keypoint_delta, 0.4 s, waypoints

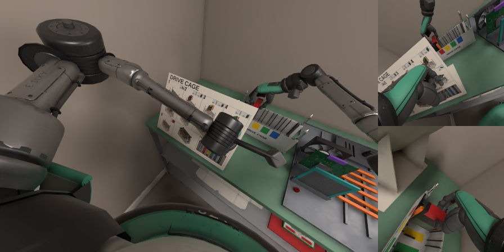R 327 410 474, -2 100 8, -76 -6 65, 27, tips 15 24 125, 24 65 126, 6 66 126, -10 43 56, -22 41 51. L 125 382 218, 0 100 0, -52 0 -85, 8, tips 15 -30 124, 15 -63 125, 6 -44 75, -10 -40 66, -21 -39 59. Base. Head 17 49. Camera 562, -1 77 64, 100 1 0

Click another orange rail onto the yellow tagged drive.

R501467499504501496496500503t500499500i500506499m500505499r500498506l501498507 L500500500498500496503500504t500500501i500500500m500500500l501500499 B500500500 E500499
